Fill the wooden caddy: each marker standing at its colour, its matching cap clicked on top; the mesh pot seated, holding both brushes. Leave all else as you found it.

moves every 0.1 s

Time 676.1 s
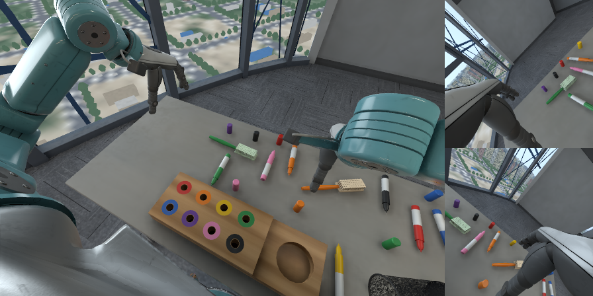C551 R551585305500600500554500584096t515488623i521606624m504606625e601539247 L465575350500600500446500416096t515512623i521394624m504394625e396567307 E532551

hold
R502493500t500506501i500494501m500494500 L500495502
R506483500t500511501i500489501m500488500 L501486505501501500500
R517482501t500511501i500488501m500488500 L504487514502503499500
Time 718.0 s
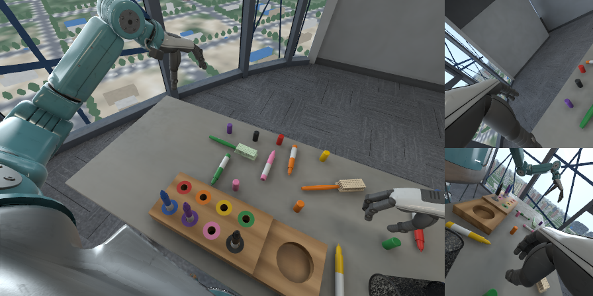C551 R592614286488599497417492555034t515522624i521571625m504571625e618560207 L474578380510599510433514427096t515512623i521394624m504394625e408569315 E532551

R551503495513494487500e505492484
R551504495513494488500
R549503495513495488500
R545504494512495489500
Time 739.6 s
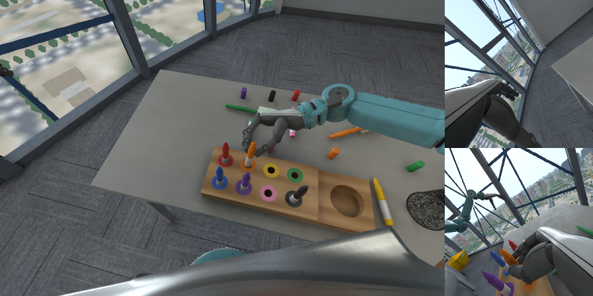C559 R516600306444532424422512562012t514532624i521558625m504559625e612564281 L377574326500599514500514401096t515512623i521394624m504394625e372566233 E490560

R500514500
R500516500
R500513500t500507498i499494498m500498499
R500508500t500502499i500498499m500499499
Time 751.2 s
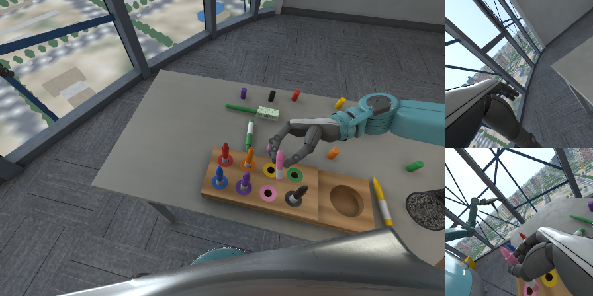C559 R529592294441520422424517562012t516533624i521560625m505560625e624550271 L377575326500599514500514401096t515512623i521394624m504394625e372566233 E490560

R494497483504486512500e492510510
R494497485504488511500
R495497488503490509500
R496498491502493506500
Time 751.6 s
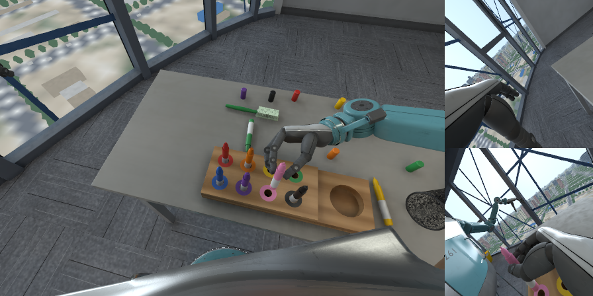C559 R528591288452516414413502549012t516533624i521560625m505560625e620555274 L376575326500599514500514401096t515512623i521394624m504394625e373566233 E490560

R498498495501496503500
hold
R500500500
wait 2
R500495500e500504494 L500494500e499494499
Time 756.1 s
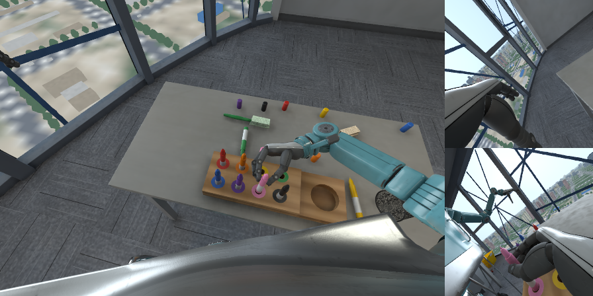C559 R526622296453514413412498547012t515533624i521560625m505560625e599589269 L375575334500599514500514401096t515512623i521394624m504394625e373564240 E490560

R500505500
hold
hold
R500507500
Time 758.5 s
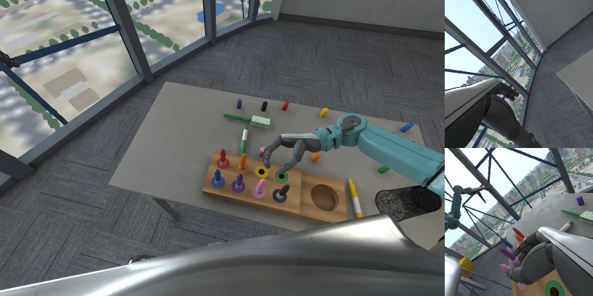C559 R534619304437522426431527567025t515527625i521567626m504566625e612579266 L375575334500599514500514401096t515512623i521394624m504394625e373564240 E490560

R521502506495513487500
R521503506495513486500
R521504505495513486500
R521504505495512486500e517471497
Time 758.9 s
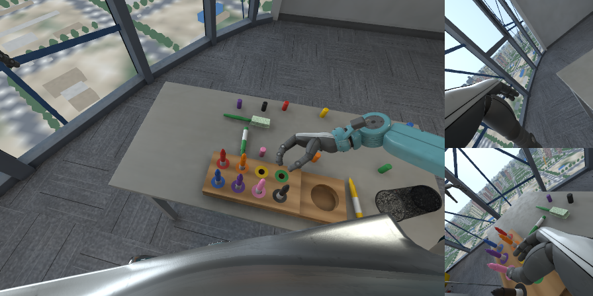C559 R543621307429531437452545575025t515527625i521567626m504566625e620569262 L375575334500599514500514401096t515512623i521394624m504394625e373564240 E490560

R521503505495512486500
R521503506495513486500
R520503505495513486500
R520503505495512486500
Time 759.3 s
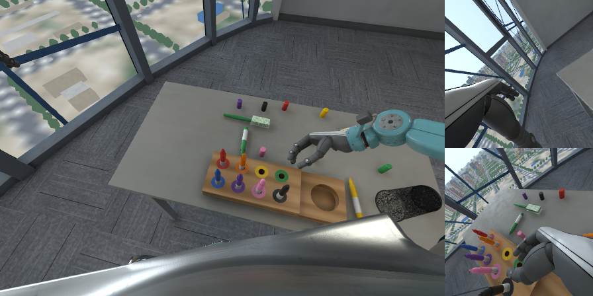C559 R551623310426541447477558578025t515527625i521567626m504566625e626557261 L375575334500599514500514401096t515512623i521394624m504394625e373564240 E490560

R520503505495512487500
R520503506495513486500
R520503505495513486500
R520503504495513486500
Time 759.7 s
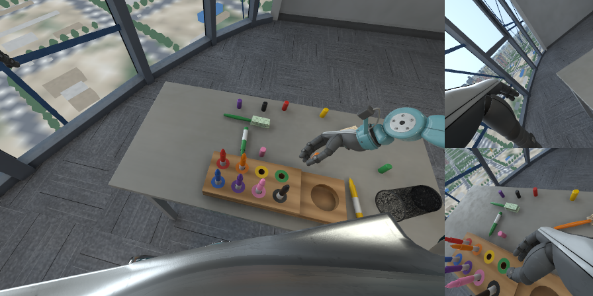C559 R560625312426553458504566575025t515527625i521567626m504566625e629548261 L375575334500599514500514401096t515512623i521394624m504394625e373564240 E490560

R519503502495513486500
R519503500495513486500
R519503498495512486500
R518503497495512486500
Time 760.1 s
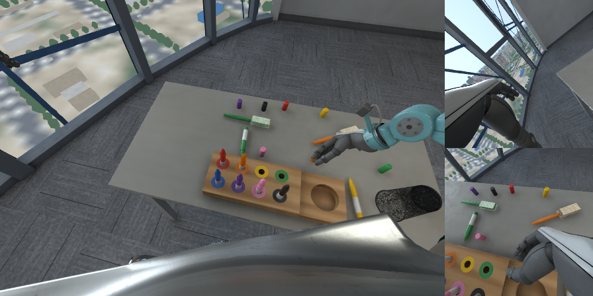C559 R568626312432565467531567567025t515527625i521567626m504566625e630542260 L375575334500599514500514401096t515512623i521394624m504394625e373564240 E490560

R517503495495513486500
R518503493495513486500
R517504491495513486500
R517504490495513486500
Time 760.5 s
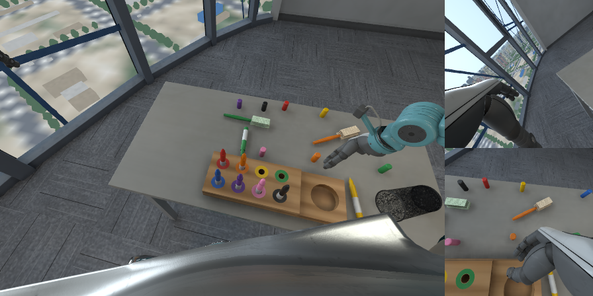C559 R576628309441576474556562554025t515527625i521567626m504566625e630538259 L375575334500599514500514401096t515512623i521394624m504394625e373564240 E490560

R516503489495513486500
R516503488495513486500
R516504487495513486500
R516504487495512486500
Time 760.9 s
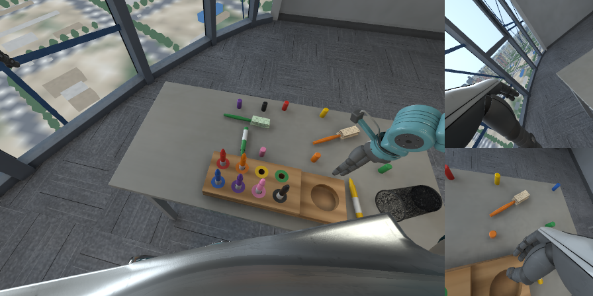C559 R584630305453585478577552537025t515527625i521567626m504566625e630538259 L375575334500599514500514401096t515512623i521394624m504394625e373564240 E490560

R516504488494512486500
R516504488494513486500
R516504488495513486500
R516504488495512486500
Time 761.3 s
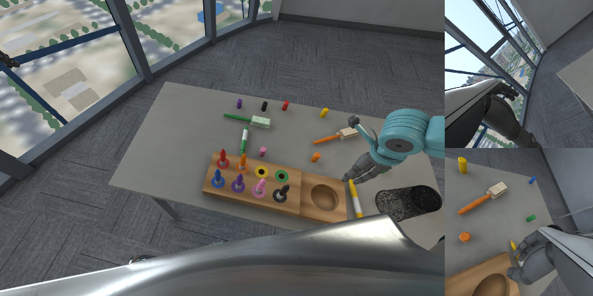C559 R591632299467592479591537518025t515527625i521567626m504566625e630542260 L375575334500599514500514401096t515512623i521394624m504394625e373564240 E490560

R515504488495512486500
R515504489495512486500
R515504489495512486500
R514505490495511487500
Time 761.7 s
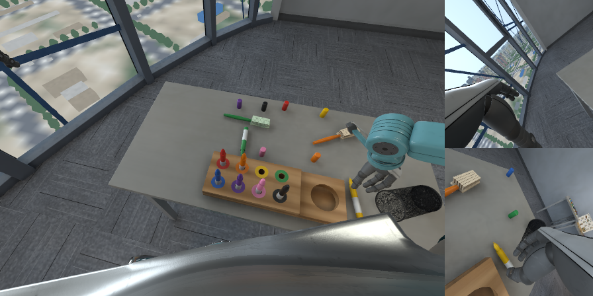C559 R598634294482596477598518499025t515527625i521567626m504566625e628549261 L375575334500599514500514401096t515512623i521394624m504394625e373564240 E490560

R511509492496508491500
R506512495498505494500
R503509498
R501503500500501499500
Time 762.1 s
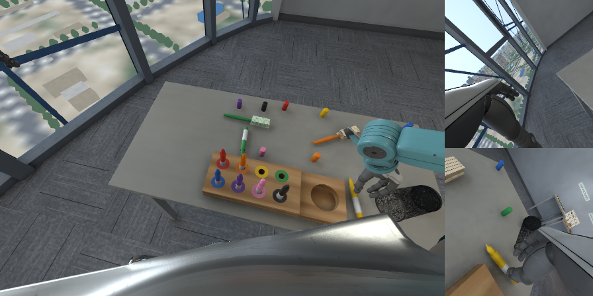C559 R601637293488596475599510492025t515527625i521567626m504566625e627554262 L375575334500599514500514401096t515512623i521394624m504394625e373564240 E490560

hold
R500500500
R500502500
R500508500
R500515500
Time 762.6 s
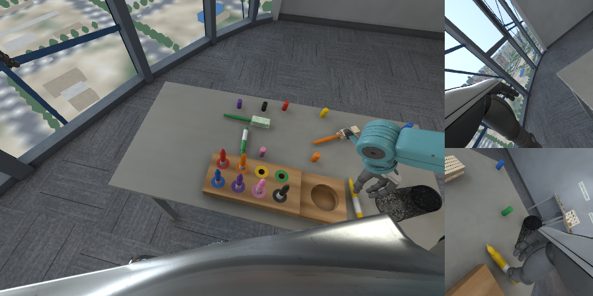C559 R601639293488596475599511491025t515527625i521567626m504566625e626555262 L375575334500599514500514401096t515512623i521394624m504394625e373564240 E490560

R500519500
R500519500t500503500i500496500m500497500
R500514500t500505500i500494500m500495500
R500509500t500505500i500494500
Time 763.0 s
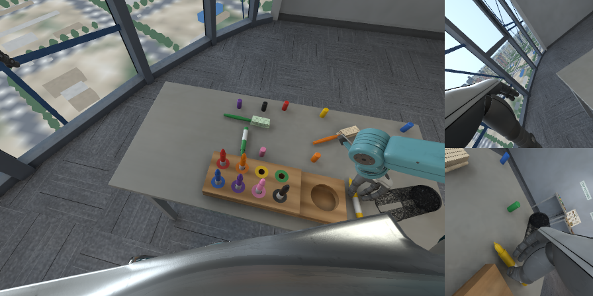C559 R601646293488596475599511491020t515529625i521564626m504564625e625560262 L375575334500599514500514401096t515512623i521394624m504394625e373564240 E490560

R500505500t500505500i500494500m500495500
Rt500501500i500498500m499500500
Rt500504499i500496499m500499500
Rt501509497i500494498m500498499
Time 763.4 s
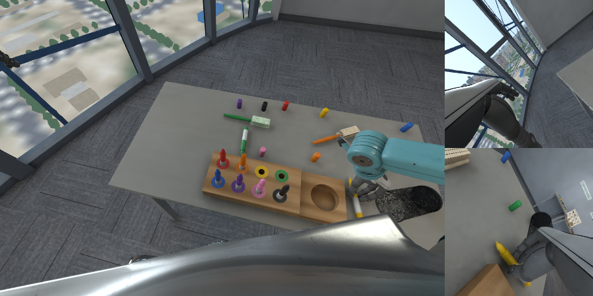C559 R601647293488596475599510491013t515532625i521560626m504561625e624561262 L375575334500599514500514401096t515512623i521394624m504394625e373564240 E490560

Rt501512496i499492497m500497498
Rt501510497
Rt501510497i499491497m500497499
Rm500498500
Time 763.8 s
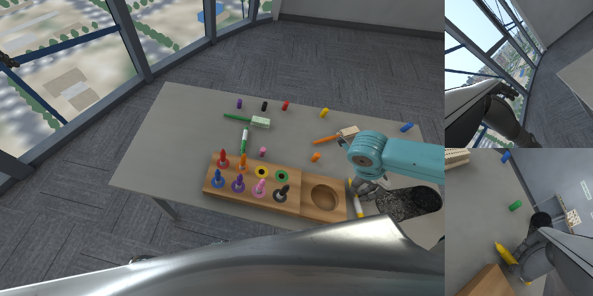C559 R601647293488596475599510491010t515534624i521559626m504559624e624561262 L375575334500599514500514401096t515512623i521394624m504394625e373564240 E490560

R499494501500499501500
R498483502500498503500
R495477506500495507500
R490480510500492512500
